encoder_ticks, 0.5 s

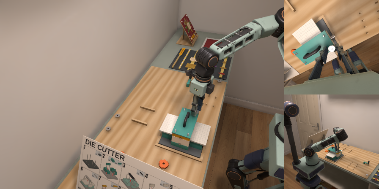R joints 67 61 90 122 -65 75 -112, 420 -27 969, 1 0 -100, -27 -96 0, 34. Torso joints 376. Base. Camera 338 681 1657, 35 -67 -65, -90 -43 -4
2815,2740,3074,3441,1310,2897,769,34,376,0,0,2048

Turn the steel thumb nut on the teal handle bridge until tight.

2815,2743,3074,3440,1309,2900,745,0,376,0,0,2048
